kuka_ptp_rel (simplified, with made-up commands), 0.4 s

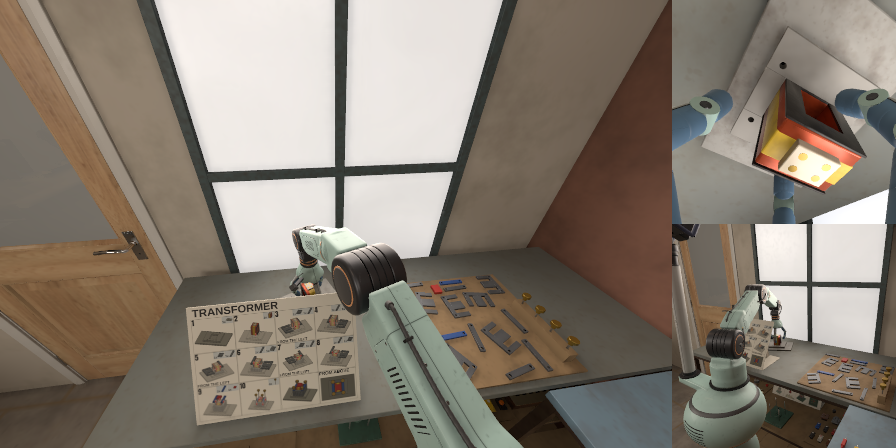R joints -19 58 55 -2 63 -5, 631 214 73, 0 -1 -100, 91 41 0, 84, tips 0 -50 147, 43 25 146, -43 25 147. Torso joints 321. Base. Camera 57 198 734, 84 -11 -53, -13 -99 0

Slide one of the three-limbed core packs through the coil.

PTP_REL {A1 -0.03, A2 -1.93, A3 -0.07, A4 0.03, A5 2.00, A6 -0.04}
GRIP(84.1)
